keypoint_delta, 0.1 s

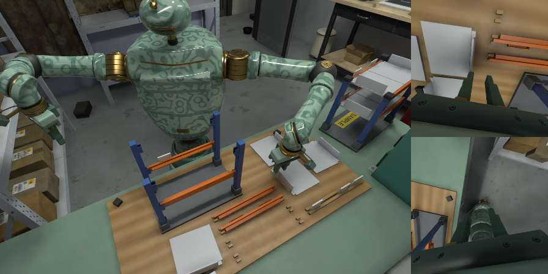R -529 518 524, 0 100 0, -81 0 59, 36. L 252 698 504, -3 100 9, -93 0 -36, 25. Base. Camera 813, -3 71 70, 100 5 0

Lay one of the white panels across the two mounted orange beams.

R500500500 L525523498499500502496500509 B500500500
